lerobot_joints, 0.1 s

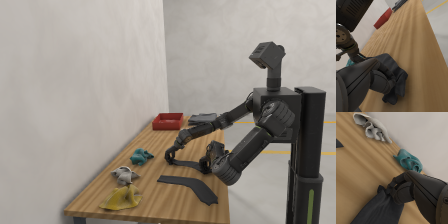R joints 47 32 -62 77 27 -55 48, 622 -179 11, 2 0 -100, 100 0 2, 0, tips 14 49 96, 21 41 102, 4 48 103, -10 46 102, -23 48 92. L joints 44 21 -85 108 23 -60 39, 380 -84 12, 1 -2 -100, -62 79 -2, 0, tips 13 -40 101, 16 -48 104, 4 -45 103, -11 -46 102, -23 -48 92. Torso joints 751. Base. Camera 302 1256 676, 21 -95 -22, -98 -20 -6
{"right_j1.pos": 46.8, "right_j2.pos": 32.1, "right_j3.pos": -62.1, "right_j4.pos": 77.5, "right_j5.pos": 27.2, "right_j6.pos": -55.3, "right_j7.pos": 48.4, "right_grip.pos": 0, "right_thumb_x.pos": 14.4, "right_thumb_y.pos": 49.5, "right_thumb_z.pos": 96.1, "right_index_x.pos": 21.3, "right_index_y.pos": 41.5, "right_index_z.pos": 101.7, "right_middle_x.pos": 3.8, "right_middle_y.pos": 48.0, "right_middle_z.pos": 103.0, "right_ring_x.pos": -10.3, "right_ring_y.pos": 46.3, "right_ring_z.pos": 102.2, "right_little_x.pos": -23.3, "right_little_y.pos": 48.2, "right_little_z.pos": 91.8, "left_j1.pos": 44.1, "left_j2.pos": 20.7, "left_j3.pos": -84.9, "left_j4.pos": 108.2, "left_j5.pos": 22.8, "left_j6.pos": -60.1, "left_j7.pos": 38.9, "left_grip.pos": 0, "left_thumb_x.pos": 12.5, "left_thumb_y.pos": -40.3, "left_thumb_z.pos": 100.6, "left_index_x.pos": 15.8, "left_index_y.pos": -48.1, "left_index_z.pos": 104.1, "left_middle_x.pos": 3.8, "left_middle_y.pos": -45.5, "left_middle_z.pos": 102.8, "left_ring_x.pos": -10.5, "left_ring_y.pos": -46.3, "left_ring_z.pos": 102.4, "left_little_x.pos": -22.6, "left_little_y.pos": -47.7, "left_little_z.pos": 92.0, "t1.pos": 750.8, "forward.pos": 0.0, "left.pos": 0.0, "turn_left.pos": 0.0}

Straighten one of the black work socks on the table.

{"right_j1.pos": 46.7, "right_j2.pos": 32.0, "right_j3.pos": -62.2, "right_j4.pos": 77.1, "right_j5.pos": 27.3, "right_j6.pos": -55.1, "right_j7.pos": 48.2, "right_grip.pos": 0, "right_thumb_x.pos": 17.0, "right_thumb_y.pos": 62.4, "right_thumb_z.pos": 86.9, "right_index_x.pos": 16.3, "right_index_y.pos": 32.3, "right_index_z.pos": 97.5, "right_middle_x.pos": 3.7, "right_middle_y.pos": 40.8, "right_middle_z.pos": 100.6, "right_ring_x.pos": -10.3, "right_ring_y.pos": 45.6, "right_ring_z.pos": 102.2, "right_little_x.pos": -23.3, "right_little_y.pos": 46.9, "right_little_z.pos": 91.8, "left_j1.pos": 44.1, "left_j2.pos": 20.6, "left_j3.pos": -85.0, "left_j4.pos": 107.7, "left_j5.pos": 22.8, "left_j6.pos": -59.9, "left_j7.pos": 38.8, "left_grip.pos": 1, "left_thumb_x.pos": 17.2, "left_thumb_y.pos": -65.3, "left_thumb_z.pos": 84.5, "left_index_x.pos": 16.8, "left_index_y.pos": -30.5, "left_index_z.pos": 96.2, "left_middle_x.pos": 3.9, "left_middle_y.pos": -40.6, "left_middle_z.pos": 100.6, "left_ring_x.pos": -10.5, "left_ring_y.pos": -44.3, "left_ring_z.pos": 102.4, "left_little_x.pos": -22.6, "left_little_y.pos": -46.6, "left_little_z.pos": 92.0, "t1.pos": 750.5, "forward.pos": 0.0, "left.pos": 0.1, "turn_left.pos": 0.0}
